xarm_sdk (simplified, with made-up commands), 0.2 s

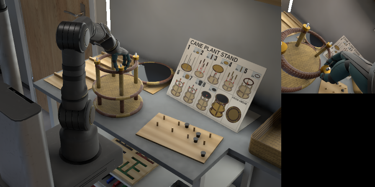R 438 176 246, -1 1 -100, 99 -12 -1, 21, tips 13 22 104, 19 56 106, 3 56 106. Base. Camera -543 -833 1005, 62 57 -53, 68 -74 1
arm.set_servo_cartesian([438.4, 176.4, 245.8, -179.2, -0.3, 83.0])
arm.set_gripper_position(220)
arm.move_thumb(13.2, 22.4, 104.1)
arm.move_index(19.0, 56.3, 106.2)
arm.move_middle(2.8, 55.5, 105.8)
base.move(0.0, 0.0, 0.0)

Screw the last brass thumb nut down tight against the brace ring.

arm.set_servo_cartesian([437.9, 174.9, 245.4, -180.1, 0.1, 44.8])
arm.set_gripper_position(64)
arm.move_thumb(13.7, 29.2, 102.4)
arm.move_index(17.6, 45.5, 103.3)
arm.move_middle(3.4, 49.0, 103.7)
base.move(-0.1, 0.0, 0.0)
